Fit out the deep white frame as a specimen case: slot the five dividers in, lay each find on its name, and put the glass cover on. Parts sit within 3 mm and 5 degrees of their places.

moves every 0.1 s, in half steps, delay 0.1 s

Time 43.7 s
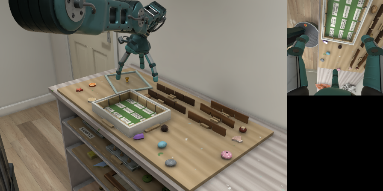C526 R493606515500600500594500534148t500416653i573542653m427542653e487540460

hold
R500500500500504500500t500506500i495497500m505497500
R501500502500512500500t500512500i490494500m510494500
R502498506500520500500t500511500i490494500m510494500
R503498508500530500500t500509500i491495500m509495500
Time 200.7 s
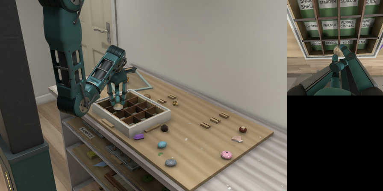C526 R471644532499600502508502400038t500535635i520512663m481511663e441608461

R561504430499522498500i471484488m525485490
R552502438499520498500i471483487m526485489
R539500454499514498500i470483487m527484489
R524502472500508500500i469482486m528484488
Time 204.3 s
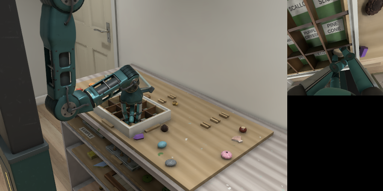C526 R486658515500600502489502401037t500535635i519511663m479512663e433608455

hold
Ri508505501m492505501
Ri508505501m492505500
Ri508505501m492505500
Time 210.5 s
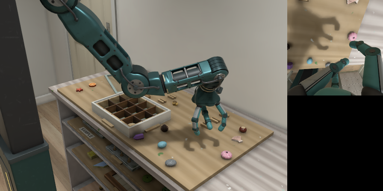C526 R558643473505598483526482405076t500535635i545526653m455526653e491592464

R573500458494488499500
R549510472494492499500
R523518487
R505512497
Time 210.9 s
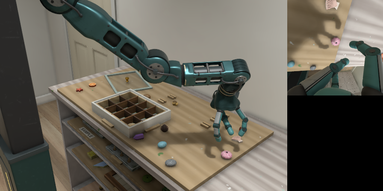C526 R571645465507598479533478408076t500535635i545526653m455526653e507578462

hold
R498502501
hold
hold
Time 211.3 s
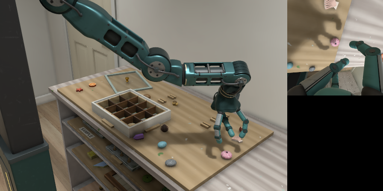C526 R572646465507597479533477408076t500535635i545526653m455526653e508577462

hold
R498504501
R498516501e498520501
R500530500e500536500
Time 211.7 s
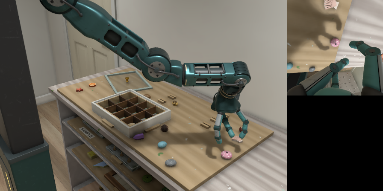C526 R572647465507597479533477408076t500535635i545526653m455526653e508577462

R500536500e500540500
R503526501e500528500
hold
hold
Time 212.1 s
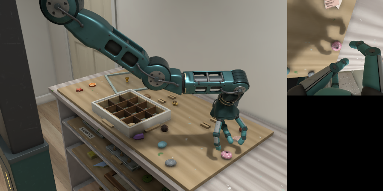C526 R572653465507597479533478408076t500535635i545526653m455526653e508584462

hold
hold
hold
R499514498500498500500
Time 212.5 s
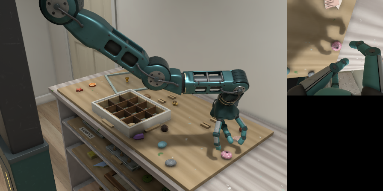C526 R572653465507597479533477408076t500535635i545526653m455526653e508584462

R497526499
R497532499
R500534500
R500528500
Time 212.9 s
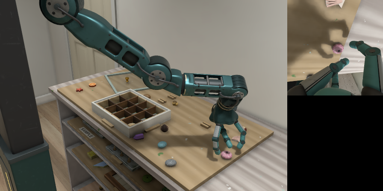C526 R571659465507597479533477409076t500535635i545526653m455526653e508584462

R500520500
hold
R500502500
hold
